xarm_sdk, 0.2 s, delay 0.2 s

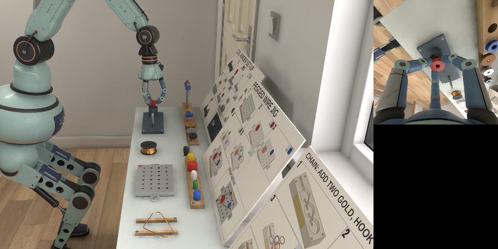R 434 -140 830, 5 -8 -100, 57 -82 9, 23, tips 0 -17 144, 20 9 145, -19 9 146. Base. Camera 482 -1576 1357, 6 91 -40, 100 -5 2
arm.set_servo_cartesian([434.3, -139.6, 830.3, 174.7, 0.3, 34.5])
arm.set_gripper_position(141)
arm.move_thumb(0.0, -16.6, 143.6)
arm.move_index(19.5, 9.1, 145.4)
arm.move_middle(-18.9, 9.3, 145.5)
base.move(0.0, 0.0, 0.0)

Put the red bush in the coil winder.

arm.set_servo_cartesian([434.4, -139.5, 820.2, 174.7, 0.3, 34.5])
arm.set_gripper_position(53)
arm.move_thumb(0.0, -11.6, 141.6)
arm.move_index(2.5, 4.7, 138.1)
arm.move_middle(-4.0, 4.2, 138.4)
base.move(0.1, 0.1, 0.0)
